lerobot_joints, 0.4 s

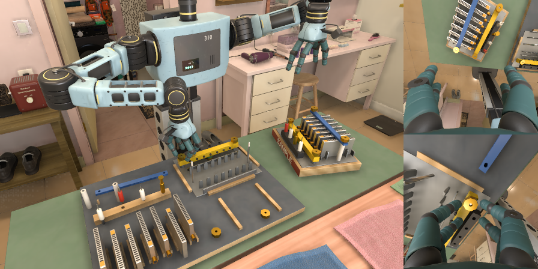R joints 82 69 -91 135 -95 83 42, 337 -200 73, -3 7 -100, -92 -40 0, 31, tips 19 -23 131, 19 24 132, -19 23 131, -19 -23 131. L joints 115 60 -87 110 -69 109 -36, 407 246 292, 0 0 -100, 0 -100 0, 112, tips 19 66 131, 19 -66 131, -19 -66 131, -19 66 131. Torso joints 729. Base. Camera 964 -510 607, -71 43 -56, 53 85 -3
{"right_j1.pos": 82.2, "right_j2.pos": 69.0, "right_j3.pos": -91.4, "right_j4.pos": 134.8, "right_j5.pos": -94.8, "right_j6.pos": 82.6, "right_j7.pos": 42.1, "right_grip.pos": 28, "right_thumb_x.pos": 18.6, "right_thumb_y.pos": -23.4, "right_thumb_z.pos": 131.2, "right_index_x.pos": 18.6, "right_index_y.pos": 23.8, "right_index_z.pos": 131.6, "right_middle_x.pos": -18.6, "right_middle_y.pos": 23.1, "right_middle_z.pos": 130.9, "right_ring_x.pos": -18.6, "right_ring_y.pos": -22.9, "right_ring_z.pos": 130.8, "left_j1.pos": 114.9, "left_j2.pos": 60.3, "left_j3.pos": -86.7, "left_j4.pos": 110.3, "left_j5.pos": -69.0, "left_j6.pos": 108.6, "left_j7.pos": -36.1, "left_grip.pos": 100, "left_thumb_x.pos": 18.6, "left_thumb_y.pos": 66.1, "left_thumb_z.pos": 131.0, "left_index_x.pos": 18.6, "left_index_y.pos": -66.1, "left_index_z.pos": 131.0, "left_middle_x.pos": -18.6, "left_middle_y.pos": -66.1, "left_middle_z.pos": 131.0, "left_ring_x.pos": -18.6, "left_ring_y.pos": 66.1, "left_ring_z.pos": 131.0, "t1.pos": 729.0, "forward.pos": 0.0, "left.pos": 0.0, "turn_left.pos": 0.0}

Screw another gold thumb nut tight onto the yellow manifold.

{"right_j1.pos": 85.0, "right_j2.pos": 68.8, "right_j3.pos": -94.4, "right_j4.pos": 134.7, "right_j5.pos": -93.2, "right_j6.pos": 86.0, "right_j7.pos": -14.7, "right_grip.pos": 28, "right_thumb_x.pos": 18.6, "right_thumb_y.pos": -23.7, "right_thumb_z.pos": 131.2, "right_index_x.pos": 18.6, "right_index_y.pos": 24.2, "right_index_z.pos": 131.5, "right_middle_x.pos": -18.6, "right_middle_y.pos": 22.4, "right_middle_z.pos": 130.9, "right_ring_x.pos": -18.6, "right_ring_y.pos": -22.6, "right_ring_z.pos": 130.9, "left_j1.pos": 114.9, "left_j2.pos": 60.3, "left_j3.pos": -86.7, "left_j4.pos": 110.3, "left_j5.pos": -69.0, "left_j6.pos": 108.6, "left_j7.pos": -36.1, "left_grip.pos": 100, "left_thumb_x.pos": 18.6, "left_thumb_y.pos": 66.1, "left_thumb_z.pos": 131.0, "left_index_x.pos": 18.6, "left_index_y.pos": -66.1, "left_index_z.pos": 131.0, "left_middle_x.pos": -18.6, "left_middle_y.pos": -66.1, "left_middle_z.pos": 131.0, "left_ring_x.pos": -18.6, "left_ring_y.pos": 66.1, "left_ring_z.pos": 131.0, "t1.pos": 729.0, "forward.pos": 0.0, "left.pos": 0.0, "turn_left.pos": 0.0}
